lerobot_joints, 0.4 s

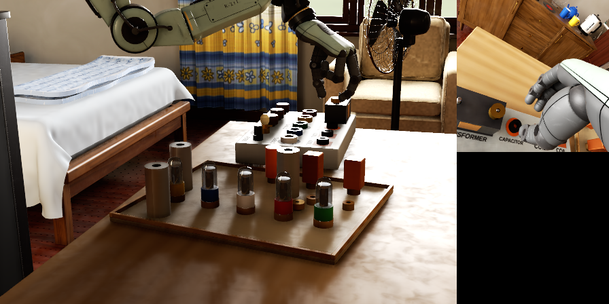R joints -28 26 84 -25 -82 41, 682 245 132, 0 0 -100, 97 -26 0, 36, tips 19 29 149, 31 84 150, 8 83 150, -13 49 75. Torso joints 737. Camera 911 -1251 433, -29 91 -28, 95 30 -2
{"j1.pos": -28.3, "j2.pos": 25.6, "j3.pos": 84.2, "j4.pos": -24.7, "j5.pos": -81.7, "j6.pos": 40.6, "grip.pos": 31, "thumb_x.pos": 18.5, "thumb_y.pos": 28.9, "thumb_z.pos": 148.6, "index_x.pos": 31.3, "index_y.pos": 84.2, "index_z.pos": 150.0, "middle_x.pos": 7.8, "middle_y.pos": 83.0, "middle_z.pos": 150.2, "ring_x.pos": -13.3, "ring_y.pos": 49.5, "ring_z.pos": 75.4, "t1.pos": 737.4}

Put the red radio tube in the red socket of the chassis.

{"j1.pos": -20.4, "j2.pos": 21.6, "j3.pos": 91.4, "j4.pos": -24.7, "j5.pos": -85.1, "j6.pos": 39.0, "grip.pos": 33, "thumb_x.pos": 19.4, "thumb_y.pos": 27.7, "thumb_z.pos": 148.2, "index_x.pos": 31.3, "index_y.pos": 84.5, "index_z.pos": 149.7, "middle_x.pos": 7.7, "middle_y.pos": 83.9, "middle_z.pos": 150.4, "ring_x.pos": -13.3, "ring_y.pos": 48.5, "ring_z.pos": 79.4, "t1.pos": 737.4}
